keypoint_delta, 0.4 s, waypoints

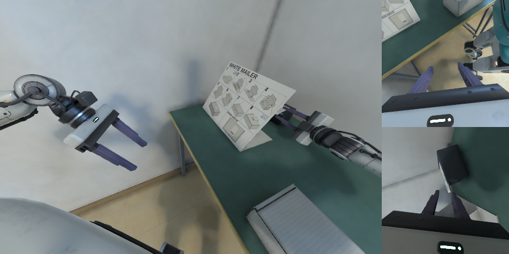R 444 363 501, -19 17 97, -41 88 -24, 40. L -172 339 244, 57 82 -4, -8 0 -100, 80. Base. Head 20 42. Camera 461, 0 67 74, 100 0 0

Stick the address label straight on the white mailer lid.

R486516550500501501500501501 L500500500 B500500500
